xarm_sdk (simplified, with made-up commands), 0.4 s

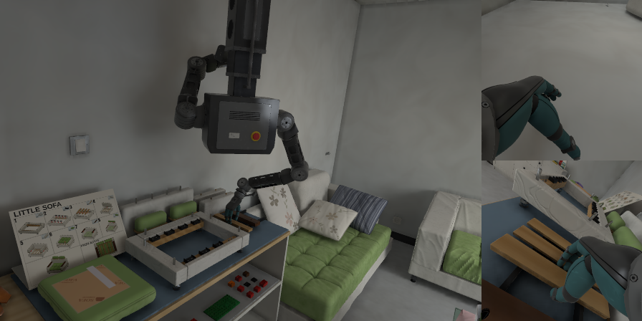R 192 -79 52, -1 0 -100, -56 83 1, 46, tips 15 16 124, 24 77 126, 6 77 125, -10 41 66. L 530 -138 911, 67 51 -54, -71 65 -27, 96, tips 15 12 123, 21 -106 124, 4 -106 125, -13 -107 122. Base. Camera -1442 463 864, 92 -31 -25, -30 -95 9
right.set_servo_cartesian([192.4, -79.0, 51.8, 179.5, -0.5, -145.8])
right.set_gripper_position(404)
right.move_thumb(14.8, 16.2, 124.1)
right.move_index(24.1, 76.8, 125.9)
right.move_middle(6.1, 76.9, 125.3)
right.move_ring(-10.1, 40.6, 66.5)
left.set_servo_cartesian([529.5, -138.0, 911.4, -153.6, 52.7, -110.6])
left.set_gripper_position(850)
left.move_thumb(15.1, 12.0, 123.1)
left.move_index(21.1, -105.7, 124.2)
left.move_middle(4.0, -106.2, 125.3)
left.move_ring(-12.5, -106.9, 121.5)
base.move(0.0, 0.0, 0.0)

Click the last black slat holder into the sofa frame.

right.set_servo_cartesian([192.4, -79.0, 48.8, 179.6, -0.4, -145.9])
right.set_gripper_position(349)
right.move_thumb(14.8, 22.2, 124.1)
right.move_index(24.1, 69.8, 124.9)
right.move_middle(6.1, 71.9, 125.3)
right.move_ring(-10.1, 40.6, 66.6)
left.set_servo_cartesian([529.4, -138.4, 911.6, -153.5, 52.7, -110.6])
base.move(0.1, -0.1, 0.0)
